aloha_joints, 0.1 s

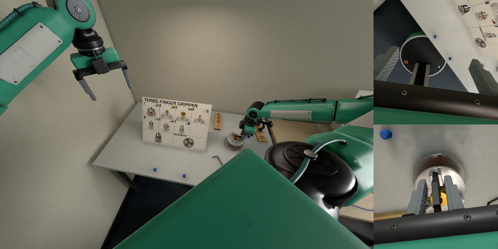R joints 73 104 -105 115 79 -60 -30, 312 -598 95, 0 -1 -100, -68 73 -1, 26. L joints 95 5 -66 79 91 -115 75, 579 -51 469, 0 0 -100, 0 -100 0, 110. Torso joints 715. Base. Camera 120 -49 705, 56 -38 -73, -57 -82 0
[1.666, 0.094, -1.148, 1.375, 1.583, -2.013, 1.303, 1.00, 1.280, 1.819, -1.830, 1.999, 1.380, -1.048, -0.529, 0.24, 0.715, 0.000, 0.000, 0.000]

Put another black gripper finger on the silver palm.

[1.666, 0.095, -1.148, 1.377, 1.583, -2.013, 1.304, 1.00, 1.288, 1.841, -1.799, 2.019, 1.395, -1.084, -0.537, 0.24, 0.715, 0.000, 0.000, 0.000]
